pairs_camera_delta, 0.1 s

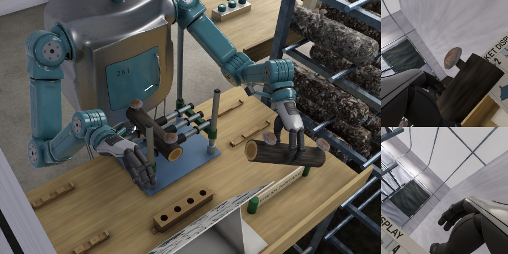R -104 127 905, 49 87 -4, 39 -26 -89, 35, tips 15 22 124, 24 72 125, 6 72 126. L 255 67 1084, -7 91 40, -39 -40 83, 52, tips 15 -12 124, 24 -79 125, 6 -79 126. Base. Camera 1066, 3 -71 -70

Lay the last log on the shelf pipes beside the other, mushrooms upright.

R: position x=-1 y=+0 z=+0 grip=-1 thumb thumb_x=+0 thumb_y=+0 thumb_z=+0 index index_x=+0 index_y=-1 index_z=+0 middle middle_x=+0 middle_y=+0 middle_z=+0 | L: position x=-44 y=-25 z=-19 rotation rx=-0.1 ry=+4.4 rz=+5.9 grip=-15 thumb thumb_x=+1 thumb_y=-20 thumb_z=-3 index index_x=-1 index_y=+9 index_z=-1 middle middle_x=+0 middle_y=+8 middle_z=-2 | base forward=+0 left=+0 turn_left=+0.0
